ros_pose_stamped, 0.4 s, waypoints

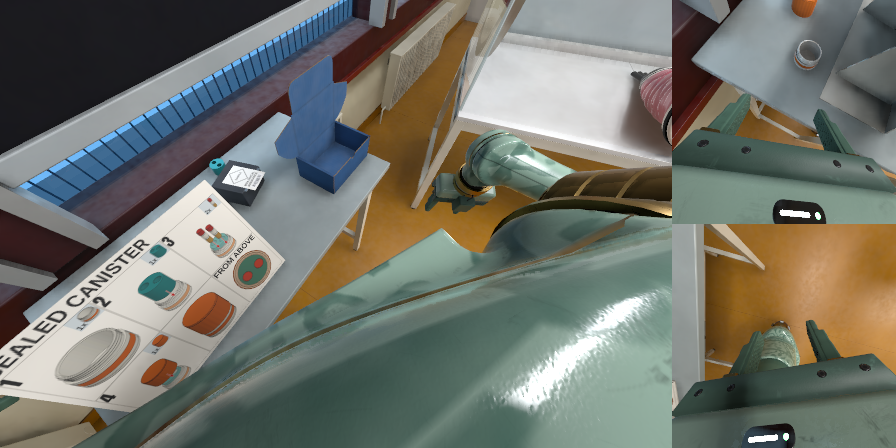R 225 -429 997, 14 -10 -98, -60 -80 0, 60. L 355 561 962, 47 -48 -74, -72 -70 0, 89. Base. Camera 88 -32 1477, 42 -25 -87, -50 -86 0
right_pose: {position: {x: 0.2252, y: -0.4292, z: 0.9972}, orientation: {x: 0.946, y: -0.313, z: 0.083, w: 0.026}}
right_gripper: {position: 0.0600}
left_pose: {position: {x: 0.3554, y: 0.5613, z: 0.9623}, orientation: {x: 0.860, y: -0.364, z: 0.330, w: 0.140}}
left_gripper: {position: 0.0890}
base: {forward: 0.0000, left: 0.0000, turn_left: 0.000}

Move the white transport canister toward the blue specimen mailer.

right_pose: {position: {x: 0.2253, y: -0.4302, z: 0.9968}, orientation: {x: 0.947, y: -0.309, z: 0.088, w: 0.024}}
left_pose: {position: {x: 0.3553, y: 0.5606, z: 0.9632}, orientation: {x: 0.862, y: -0.361, z: 0.328, w: 0.138}}
base: {forward: -0.0038, left: 0.0254, turn_left: -0.060}
